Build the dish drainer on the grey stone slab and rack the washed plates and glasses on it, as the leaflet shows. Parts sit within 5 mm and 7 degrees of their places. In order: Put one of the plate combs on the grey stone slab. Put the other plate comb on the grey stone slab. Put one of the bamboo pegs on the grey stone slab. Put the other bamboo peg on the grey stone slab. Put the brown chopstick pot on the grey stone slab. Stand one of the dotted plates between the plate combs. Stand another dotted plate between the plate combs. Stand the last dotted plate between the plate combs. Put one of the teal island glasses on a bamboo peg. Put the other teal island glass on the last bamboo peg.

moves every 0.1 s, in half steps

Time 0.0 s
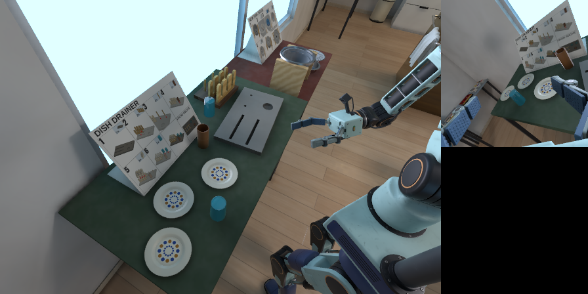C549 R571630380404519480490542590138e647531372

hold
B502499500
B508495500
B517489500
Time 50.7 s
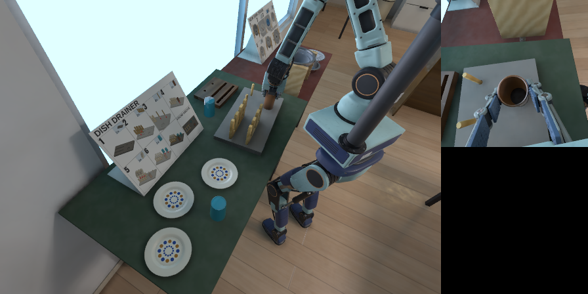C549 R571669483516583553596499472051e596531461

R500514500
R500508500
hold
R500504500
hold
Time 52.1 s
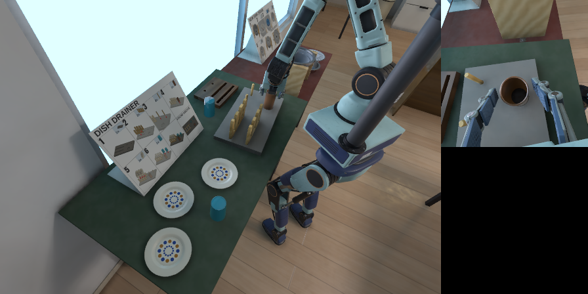C549 R570667482516583553596499472074e597528458

R492428480500492500460
R481432457498488499460
R469440432498484499460
R462460416500480500461e510478455
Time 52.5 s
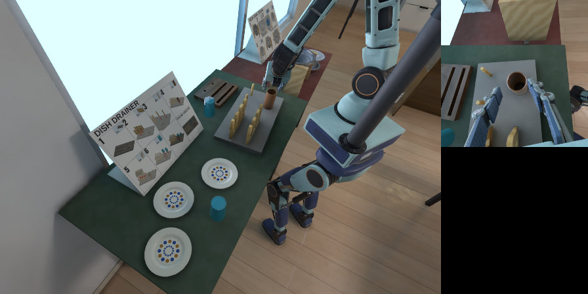C549 R566650473511584554598500481050e607518444

R456476408500476500500
R453488405498474499500
R455496406496474499500
R462500416497474497500
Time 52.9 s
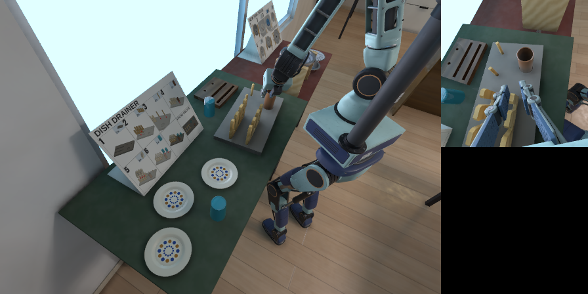C549 R557647452500584554600499500024e604517438

R467500431498472495500
R470498436498468493500
R471498439500466489500
R472500441500464487500
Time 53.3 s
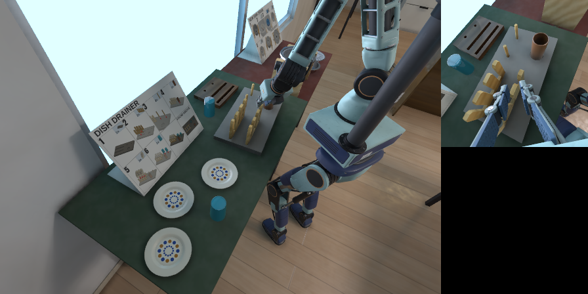C549 R550646437492584553597494524024e598518436

R473500446500464487500e476512502
R474500446500464489500e476514502
R476500447502466488500
R476500449502466488500
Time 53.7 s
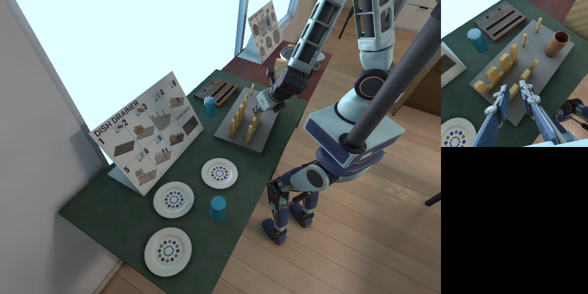C549 R545646425486585551586484549024e592521435

R476498449502464488500
R477498452502464488500
R477500450503466486500
R477500452503466486500
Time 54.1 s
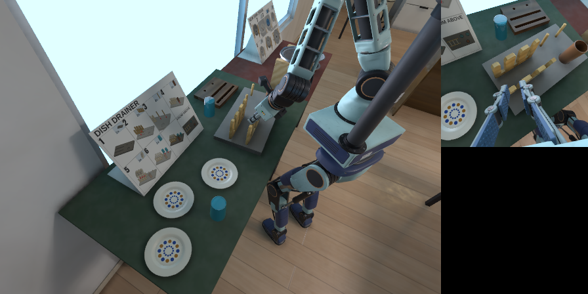C549 R540646414482586548568475569024e587524434

R479498452505466487500
R477498452505466487500
R477500450505466487500
R476502449505464487500e467522491
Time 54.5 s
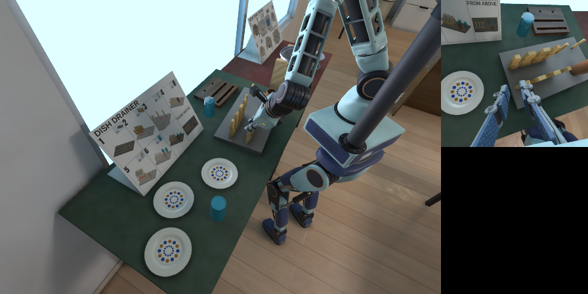C549 R535646403478586546544466583024e580528431

R477502450505466487500e465526490
R476504447505466487500
R473506444507466486500
R473510439507466486500
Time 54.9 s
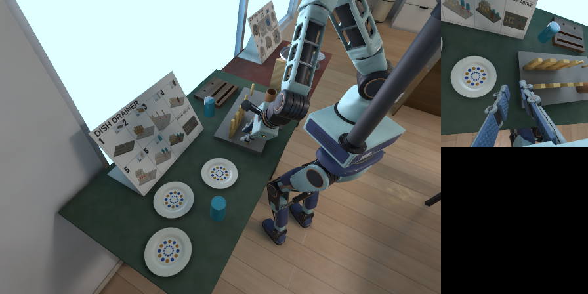C549 R530646391476586544517459590024e572534427

R471514437508468484500
R470518434508468484500
R469526432507468486500
R469536432507468486500
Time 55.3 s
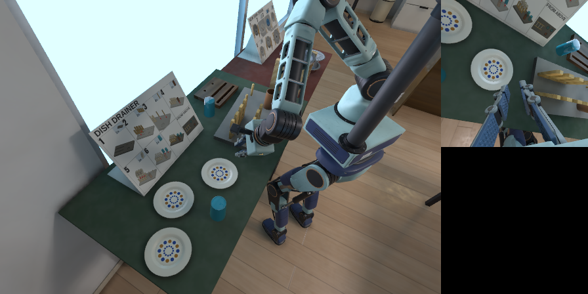C549 R523651376476587544489453588024e563543418

R470548434507468486500
R475566445505468485500e460568458
R481578457505470487500e463570466
R487570476503478491500
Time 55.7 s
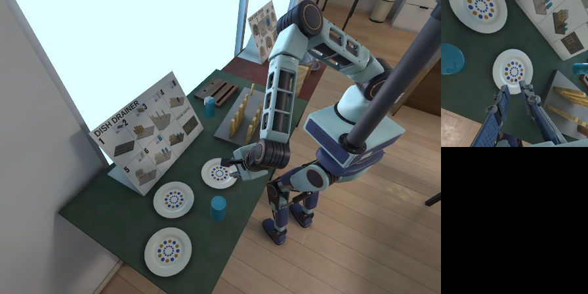C549 R518665364477587543463451579024e554558408

R495552490502486494500
R499528497
hold
hold
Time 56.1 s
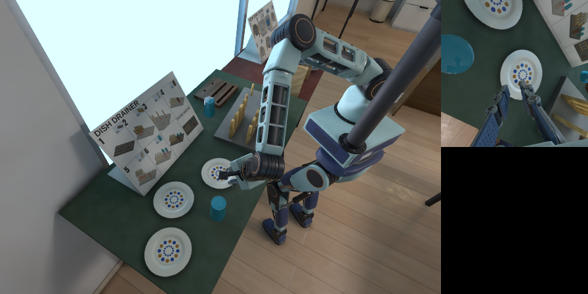C549 R517672363477587543457451576024e552563406

R502500501
R500504500
R501524498
R503544497
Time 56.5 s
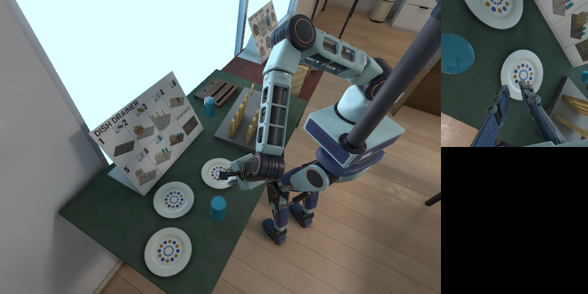C549 R518674363476587543457451576024e551564405

R503550499
R501546498
R501540498
R500532500499498502500
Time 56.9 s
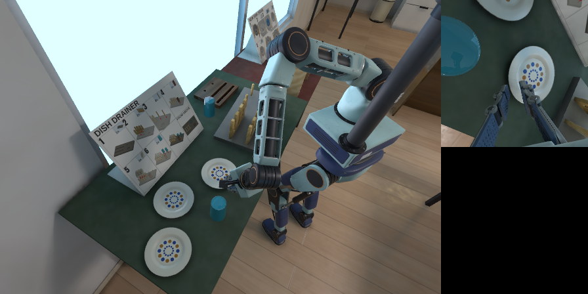C549 R518684362476587543457451576024e549571403

R495518507
R493508514
R490502516
R493500514
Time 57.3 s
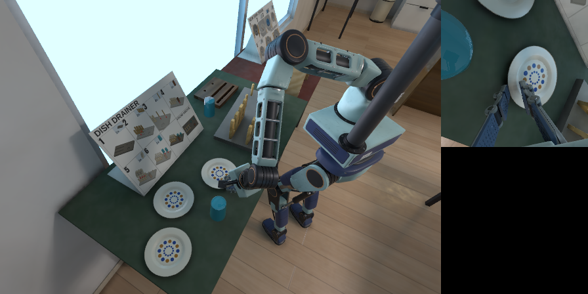C549 R517687365475587542457451576024e549572404

hold
hold
hold
R498500499500500500476
hold
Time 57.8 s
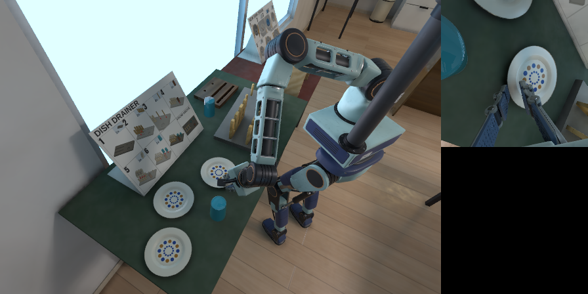C549 R516687365475587542457451576024e549571405

hold
hold
hold
R500500500
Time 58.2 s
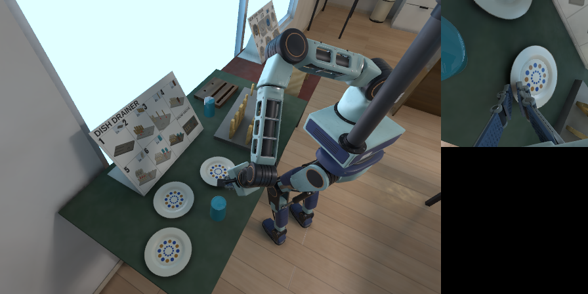C549 R516687365475587543457451576011e549571404

R499488504
R497468508
R496452511
R496444511
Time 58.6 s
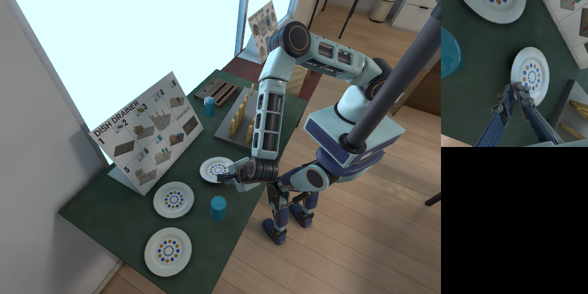C549 R516681367475587542457451576008e550567407

R494438511e512466526
R494436511
R493438513
R494438511
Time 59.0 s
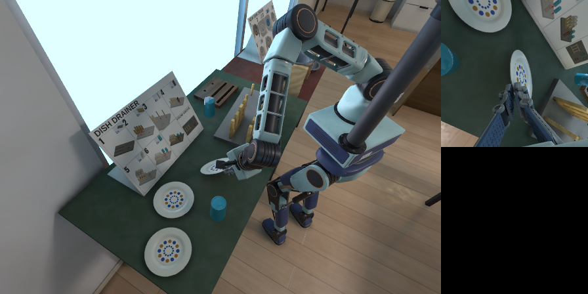C549 R514667369475587542457451576004e553558412

R496434511499502502500
R497428514499504504500
R503424520493510508500
R514418533484516516500e550432558
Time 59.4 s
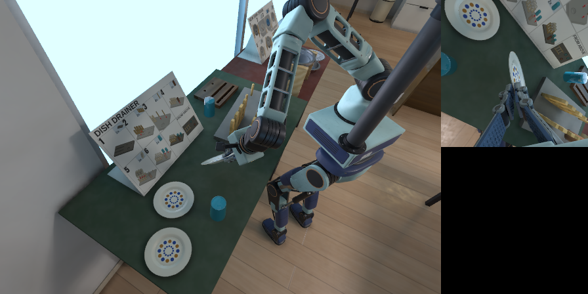C549 R514653372475588541460452578004e560547418

R519422547481518519500
R524434553479520516500
R525448555478522514500
R526454558476524513500
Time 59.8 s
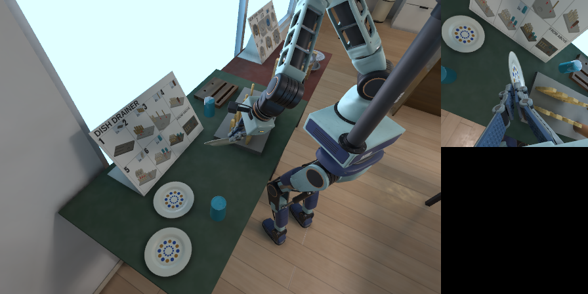C549 R518637382468590530478462590004e576532434

R526460558475524510500
R526464558476524508500e590462557
R526464558476524507500e591472555
R525466560475524504500e589482555
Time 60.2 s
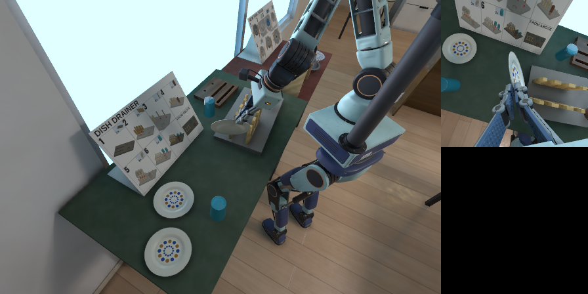C549 R524627396464592516499482598004e597523447

R527466562476526502500e586492562
R528466565477526500500
R529464568477526498500
R532462573476526496500
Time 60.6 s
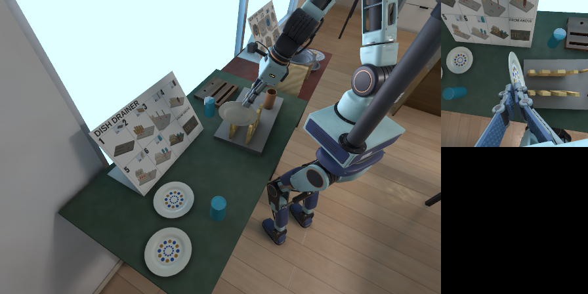C549 R530619410466594505518502598004e616523462

R532470577479526495500
R529484574485522495500
R522504557489516494500
R515524535493510495500
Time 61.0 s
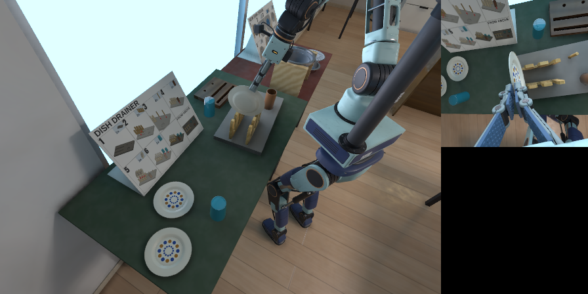C549 R537615426470595497534514593004e630531475

R507526517496506499500
R502512505
hold
hold
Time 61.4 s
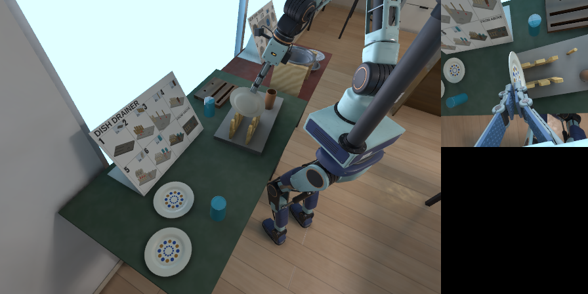C549 R537619428470595496537515592004e631532476

R499508497495500502500
R499516496490500505500
R501522498490500503500
R502526501495500502500
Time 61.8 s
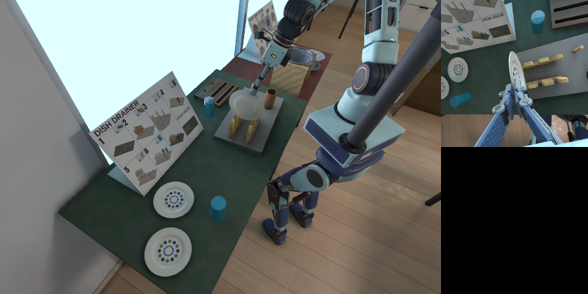C549 R537621427468594492537520591004e632534479

R501534498497500501500
R502540501
R500550500
R500556500e476504502
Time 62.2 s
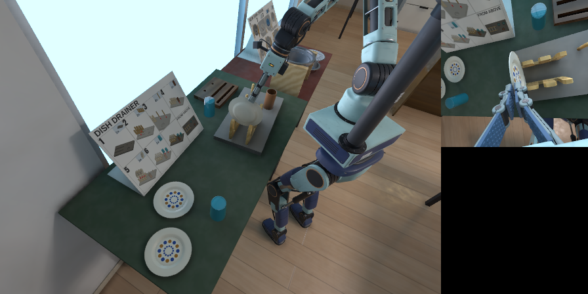C549 R537630427468594490537522590004e629535479

R503552499
R502544501
R502532501
R500524500
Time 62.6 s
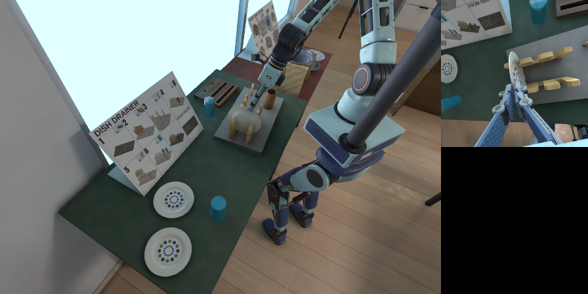C549 R537642427468594490537522590004e624536479

R500516500
R500512500
hold
hold
